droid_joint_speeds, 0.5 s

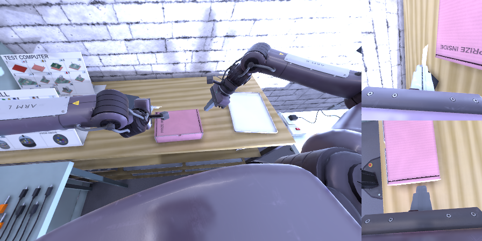R joints 99 76 -102 112 -67 17 53, 450 -267 142, 10 41 -91, 97 -25 0, 0. L joints 101 29 -105 125 -60 -48 69, 497 0 188, 75 -25 -62, -58 20 -79, 0. Torso joints 760. Base. Head -18 56. Camera 123 -23 609, 53 -17 -83, -31 -95 0

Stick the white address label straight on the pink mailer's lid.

[0.00, -0.01, 0.00, 0.01, 0.00, 0.00, 0.01, 1.00, 0.34, -1.22, -0.15, -0.38, -0.63, 0.32, 1.42, 1.00, 0.000, 0.000, 0.000, 0.000, 0.00, 0.00]
